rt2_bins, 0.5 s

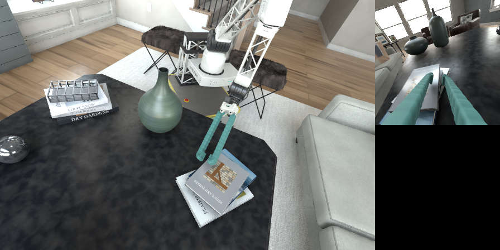R 824 -401 539, 59 -63 -50, -81 -44 -39, 39. Camera 1249 -794 1286, -62 36 -70, 36 92 16

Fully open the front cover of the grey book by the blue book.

0 139 134 125 128 128 128 203
